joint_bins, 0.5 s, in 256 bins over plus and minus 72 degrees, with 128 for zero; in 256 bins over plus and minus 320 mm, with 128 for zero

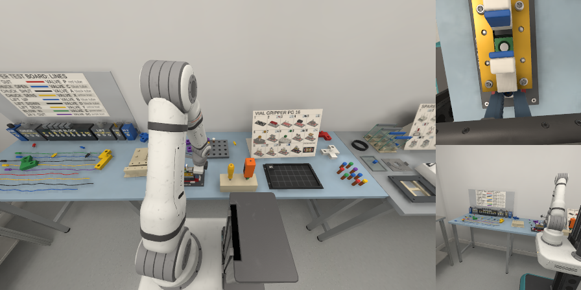R joints 99 30 132 29 22 -127, 38 -376 41, 18 0 -98, 1 -100 0, 13. Torso joints 525. Base. Head -90 46. Camera -77 69 737, 0 -70 -72, -100 0 0

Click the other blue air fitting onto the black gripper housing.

129 126 128 125 130 129 59 128 128 128 128 128 128
